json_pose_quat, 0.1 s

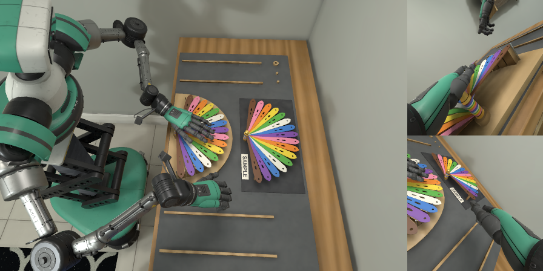R 584 -275 927, -1 0 -100, 94 35 -1, 0, tips 65 96 80, 23 80 105, 4 84 111, -14 79 106, -32 69 91. L 517 -8 827, 42 -25 -87, -76 43 -49, 29, tips 55 -104 74, 27 -143 97, 4 -153 102, -17 -145 97, -40 -123 85. Base. Camera 595 -570 1768, -3 52 -85, 100 4 -1
{"right": {"position": [0.584, -0.275, 0.927], "rotation": [0.003, -0.571, -0.821, 0.002], "gripper": 0.000, "thumb": [0.065, 0.096, 0.080], "index": [0.023, 0.080, 0.105], "middle": [0.004, 0.084, 0.111], "ring": [-0.014, 0.079, 0.106], "little": [-0.032, 0.069, 0.091]}, "left": {"position": [0.517, -0.008, 0.827], "rotation": [0.124, -0.486, 0.837, -0.219], "gripper": 0.029, "thumb": [0.055, -0.104, 0.074], "index": [0.027, -0.143, 0.097], "middle": [0.004, -0.153, 0.102], "ring": [-0.017, -0.145, 0.097], "little": [-0.040, -0.123, 0.085]}, "base": [0.000, 0.000, 0.000]}

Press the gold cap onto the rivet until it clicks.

{"right": {"position": [0.585, -0.275, 0.926], "rotation": [0.004, -0.571, -0.821, 0.003], "ring": [-0.013, 0.079, 0.106]}, "left": {"position": [0.518, -0.007, 0.817], "rotation": [0.132, -0.485, 0.835, -0.225], "gripper": 0.030, "thumb": [0.057, -0.103, 0.075]}}
